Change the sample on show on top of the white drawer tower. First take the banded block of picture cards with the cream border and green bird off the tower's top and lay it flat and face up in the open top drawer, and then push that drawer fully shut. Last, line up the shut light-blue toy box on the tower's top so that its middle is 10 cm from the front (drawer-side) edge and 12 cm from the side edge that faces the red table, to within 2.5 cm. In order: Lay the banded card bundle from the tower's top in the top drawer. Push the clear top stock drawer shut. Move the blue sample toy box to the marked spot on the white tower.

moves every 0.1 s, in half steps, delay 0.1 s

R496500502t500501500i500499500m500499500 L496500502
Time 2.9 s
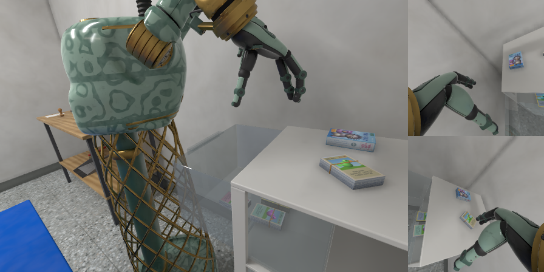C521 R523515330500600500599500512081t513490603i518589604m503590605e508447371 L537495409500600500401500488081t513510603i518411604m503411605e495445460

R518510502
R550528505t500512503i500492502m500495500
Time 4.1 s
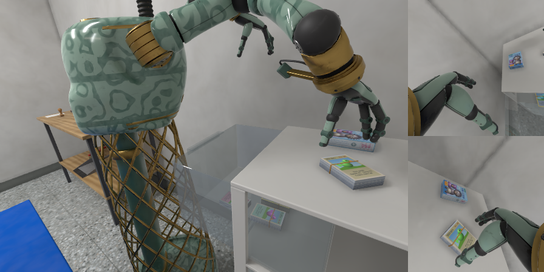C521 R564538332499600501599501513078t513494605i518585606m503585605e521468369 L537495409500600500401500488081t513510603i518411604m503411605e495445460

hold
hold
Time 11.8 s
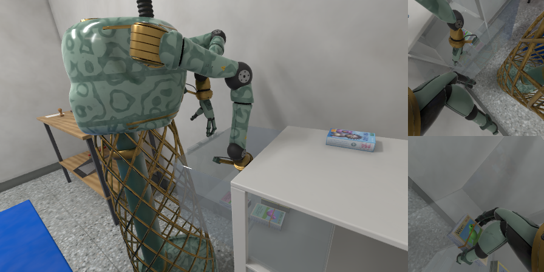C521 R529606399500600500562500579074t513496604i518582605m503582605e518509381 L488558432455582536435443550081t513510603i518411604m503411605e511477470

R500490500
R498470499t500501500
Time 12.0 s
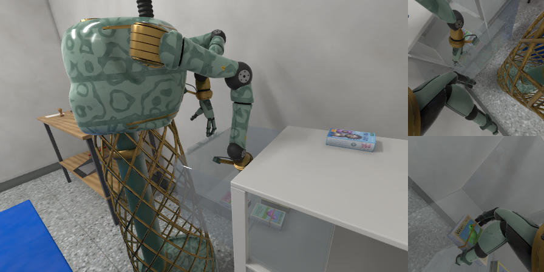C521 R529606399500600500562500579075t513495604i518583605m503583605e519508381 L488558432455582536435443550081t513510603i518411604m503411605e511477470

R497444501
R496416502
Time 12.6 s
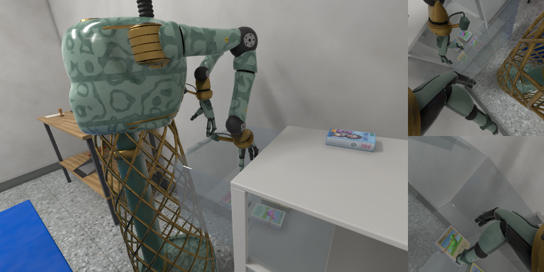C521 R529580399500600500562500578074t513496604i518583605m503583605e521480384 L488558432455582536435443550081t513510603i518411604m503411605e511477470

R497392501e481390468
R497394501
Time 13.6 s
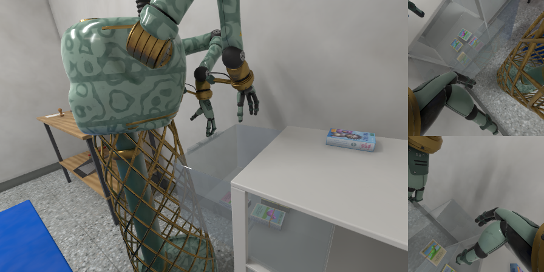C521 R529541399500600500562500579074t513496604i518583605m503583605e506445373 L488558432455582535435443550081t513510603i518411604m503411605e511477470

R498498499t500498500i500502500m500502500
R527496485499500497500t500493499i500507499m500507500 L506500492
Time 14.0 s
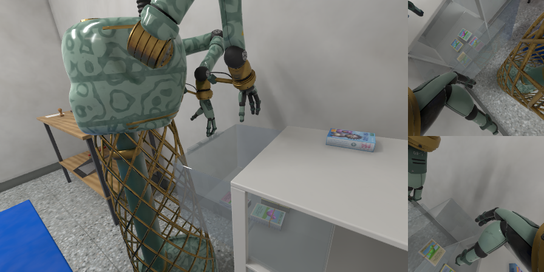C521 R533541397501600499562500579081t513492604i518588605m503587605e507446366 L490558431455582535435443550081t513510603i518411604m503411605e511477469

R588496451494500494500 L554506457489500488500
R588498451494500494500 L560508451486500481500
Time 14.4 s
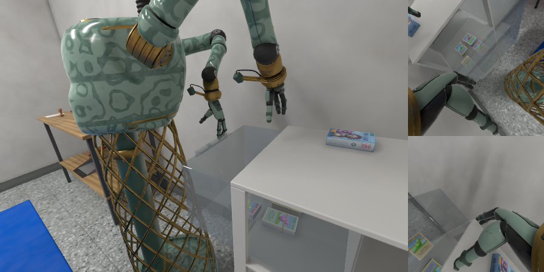C521 R553540387505600495561501579081t513490603i518589604m503589605e510460341 L501560422463588529430453554081t513510603i518411604m503414606e512478465

R590492442494502491500 L559508453485500480500
R587492450494502494500 L557508454485502480500m500494498
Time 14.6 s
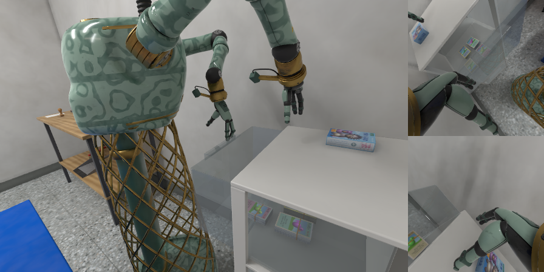C521 R563540380508599493562500578081t513490603i518589604m503589605e511469334 L509561416469592524427461556081t513510603i518411604m503413606e513480463

R585494456496500492500 L558506457486502481500
R586494459496500492500 L558506457485500480500m501494498e503526485
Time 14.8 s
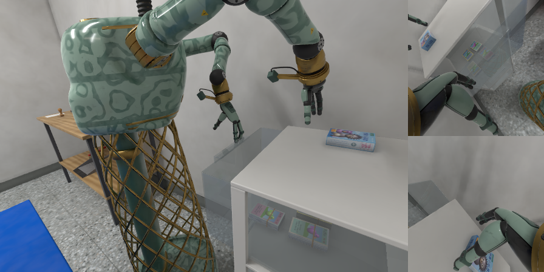C521 R573539373509599491563501578081t513490603i518589604m503589605e513475334 L515562410476595519425469559081t513510603i518411604m503412606e513481461

R584494458496500492500 L556508456483500482500e503532485
R556496475 L547504462489500488500e502524479
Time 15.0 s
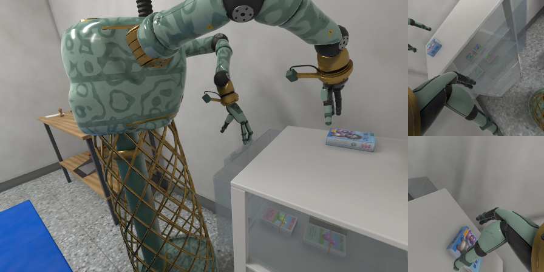C521 R583538368511599490563501578081t513490603i518589604m503589605e516480338 L522563405483598514423478560081t513510603i518411604m503411605e513485460

L535500473
L522498481m500496499
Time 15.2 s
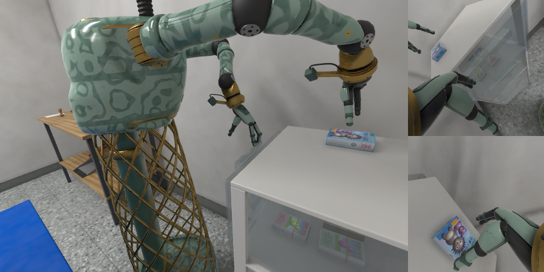C521 R588539365512599489563501578081t513490603i518589604m503589605e517482340 L527563401486598511422482561081t513510603i518411604m504410605e513486457

L515498486
L511498491
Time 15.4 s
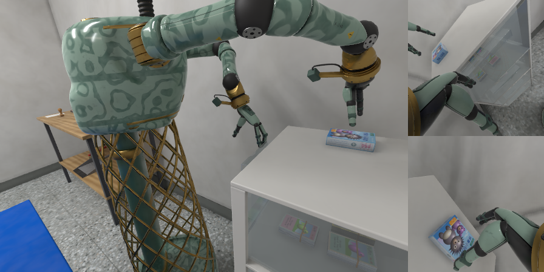C521 R588538365513599489562501578081t513490603i518589604m503589605e517481340 L530563399486598511422482561081t513510603i518411604m504409605e513486455

L508500496m500497499
L507502497
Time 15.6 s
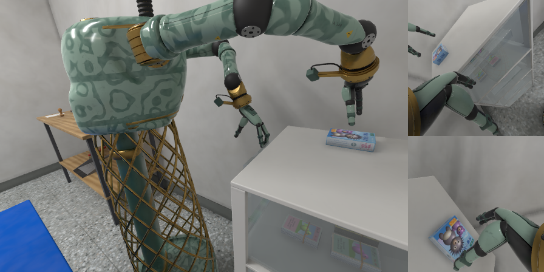C521 R588538366513598489562500578081t513490603i518589604m503589605e517481340 L531563398486598511422483561081t513510603i518411604m504413606e513486455

L504502498m500492498
L489502509
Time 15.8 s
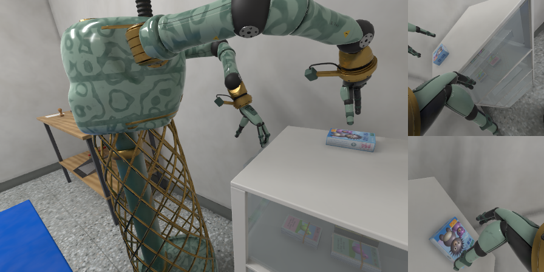C521 R587538366513598489563500578081t513490603i518589604m503589605e518482340 L531563398487599510422483561081t513510603i518411604m504414606e513486455

L470500523m499490497
L448482537m499496499
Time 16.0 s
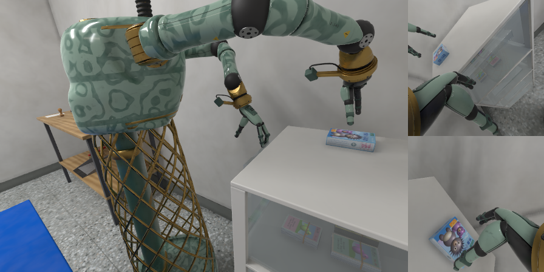C521 R588538366513599489563500578081t513490603i518589604m503589605e518482340 L530563399487599510422483561081t513510603i518411604m504408605e513486457

L434458547m500503501
L450462539
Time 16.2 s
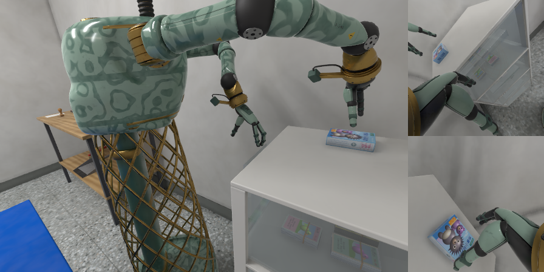C521 R589539365513599489562500578081t513490603i518589604m503589605e517481340 L525560403487599510422483561081t513510603i518411604m503406604e513481462

R489494505 L475484519m500504501
hold
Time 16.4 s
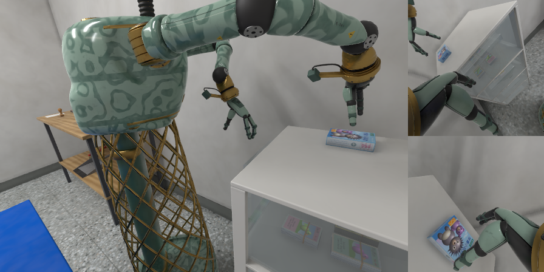C521 R588538366513598489562500578081t513490603i518589604m503589605e517481340 L520556407487599510422484561081t513510603i518411604m503409605e513480464

Lm500501500
hold
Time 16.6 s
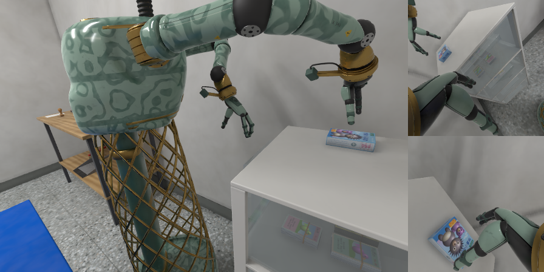C521 R588538366513599489562500578081t513490603i518589604m503589605e517481340 L520556407487599510422483561081t513510603i518411604m503410605e513480464

hold
L495500504
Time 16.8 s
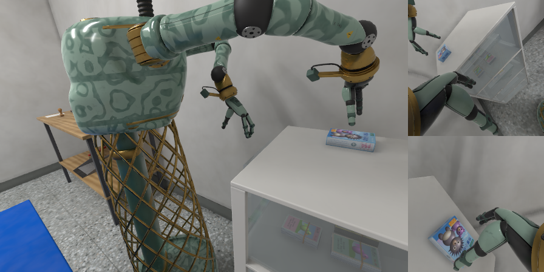C521 R588538366513599489562500578081t513490603i518589604m503589605e517481340 L520557407486598511422483561081t513510603i518411604m503410605e513480464

R491496503 L492500504
hold
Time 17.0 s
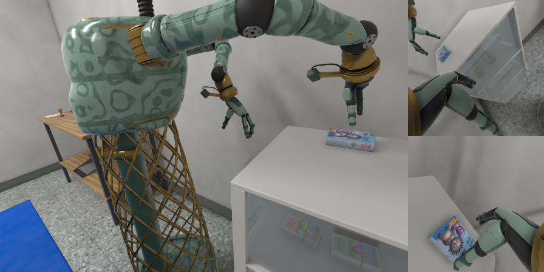C521 R588538366513599489562500578081t513490603i518589604m503589605e517481340 L520557407486598511422483561081t513510603i518411604m503410605e513480464

hold
hold
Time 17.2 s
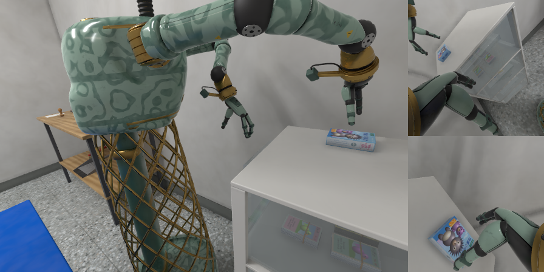C521 R588538366513599489562500578081t513490603i518589604m503589605e517481340 L520557407486599511422483561081t513510603i518411604m503410605e513480464

hold
R496536499
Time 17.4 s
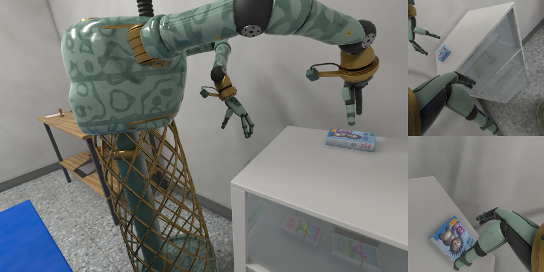C521 R588538366513599489562500578081t513490603i518589604m503589605e517481340 L520557407486598511422483561081t513510603i518411604m503410605e513480464

R497570498
R498566499
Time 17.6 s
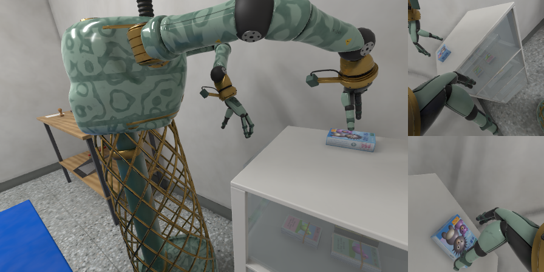C521 R588546365513599489562500578081t513490603i518589604m503589605e518486341 L520557407486598511422483561081t513510603i518411604m503410605e513480464

R494544501
R493520503
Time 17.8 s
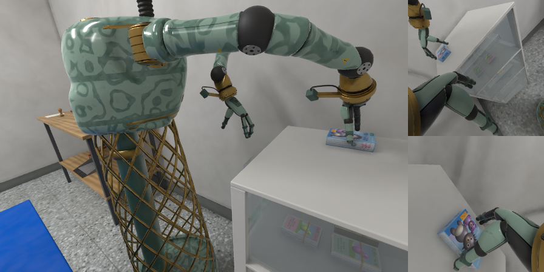C521 R589551365513599489562500578081t513490603i518589604m503589605e519489342 L520557407486598511422483561081t513510603i518411604m503410605e513480464

hold
hold
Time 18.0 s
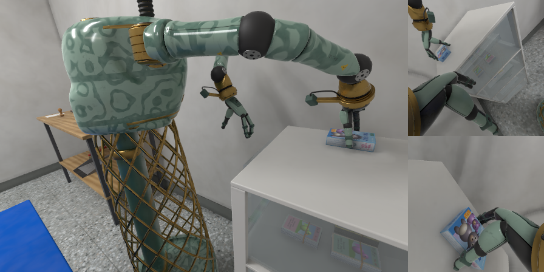C521 R589552365513599489562500578081t513490603i518589604m503589605e519490342 L520557407486598511422483561081t513510603i518411604m503410605e513480464

Rt500504501i500496501m500496500
Rt500511501i500488501m500488500
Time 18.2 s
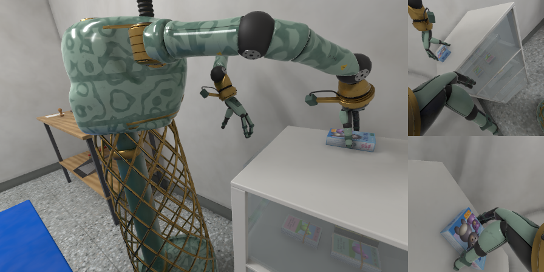C521 R589552365513599489562500578081t513490604i518588605m503589605e519490342 L520557407486598511422483561081t513510603i518411604m503410605e513480464

Rt500514501i500487501m500488500
Rt500506500i500495500m500490500
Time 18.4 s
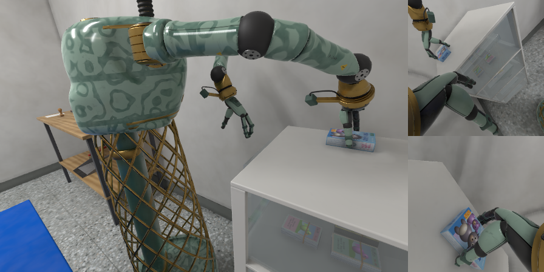C521 R589552365513599489562500578067t513499605i518578606m503580605e519490342 L520557407486598511422483561081t513510603i518411604m503410605e513480464

Ri500499500
Rt500506501i500496500m500499500
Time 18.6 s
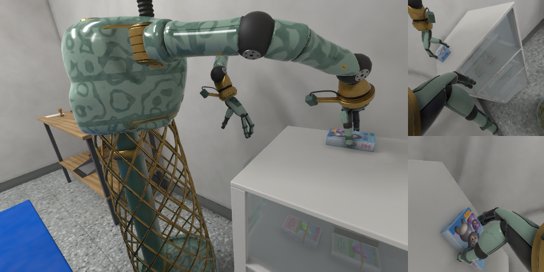C521 R589552365513599489562500578066t513499604i518578605m503577605e519490342 L520557407486598511422483561081t513510603i518411604m503410605e513480464

Rt500516501i500491501m500497500
Rt500522500i499488500m500495500
R493496503m500494500
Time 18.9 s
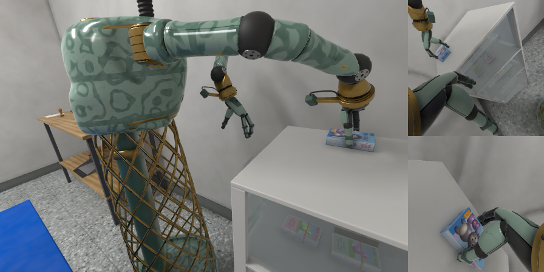C521 R589552365513599489562500578063t513502605i518577606m503578605e519490342 L520557407486598511422483561081t513510603i518411604m503410605e513480464

R493488503i499487500m500493499
R493478503i500487500
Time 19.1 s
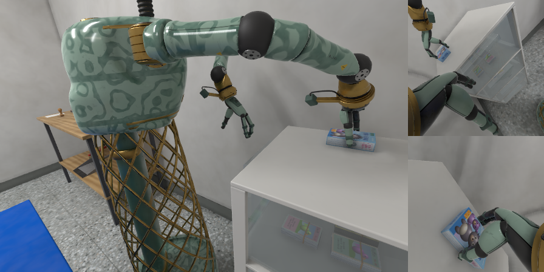C521 R589552365513599489562500578062t513502605i517577605m503577605e519489342 L520557407486598511422483561081t513510603i518411604m503410605e513480464

R493466503
R493458503
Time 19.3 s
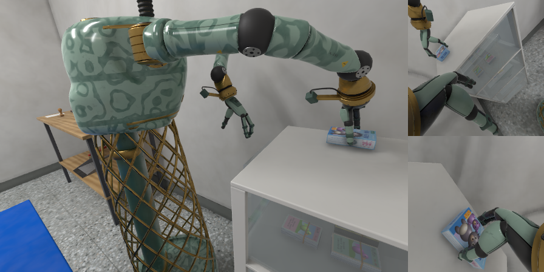C521 R589549365513599489562500578062t513502605i518576605m503577605e518487341 L520557407486598511422483561081t513510603i518411604m503410605e513480464

R493470503
hold
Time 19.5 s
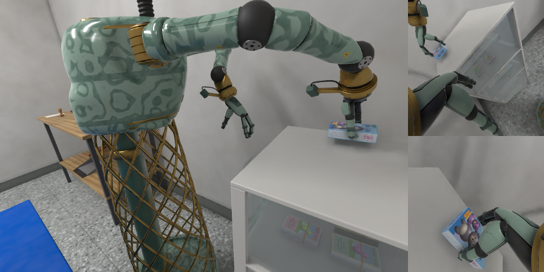C521 R589545365513598489562500578062t513502605i518576605m503577605e518485341 L520557407486598511422483561081t513510603i518411604m503410605e513480464

R493498503
hold
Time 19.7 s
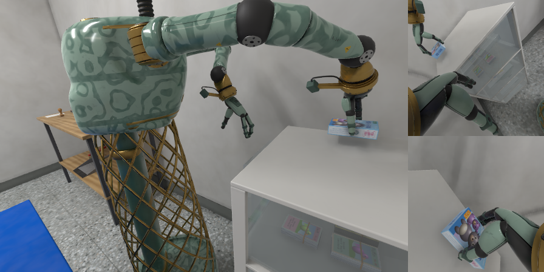C521 R588544365513599489562500578062t513502605i518576605m503577605e518485341 L520557407486598511422483561081t513510603i518411604m503410605e513480464

R488498499
R457498481498498499500
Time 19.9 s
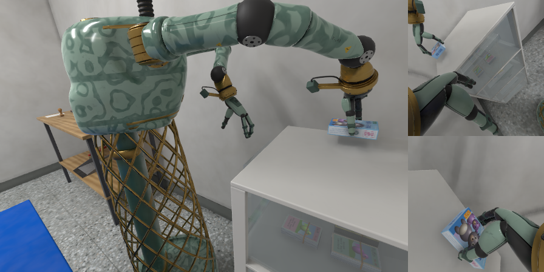C521 R588544365513599489562500578062t513502605i518576605m503577605e518484340 L520557407486598511422483561081t513510603i518411604m503410605e513480464

R425498461 L496500502
R409496456e441484424
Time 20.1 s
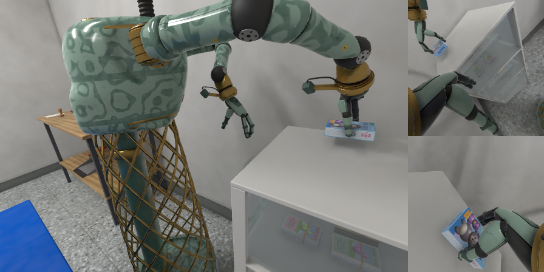C521 R581544361514598489562500579062t513502605i518576605m503577605e512481332 L520557407486598510422483561081t513510603i518411604m503410605e513480464

R408498455e433492431
R408500455
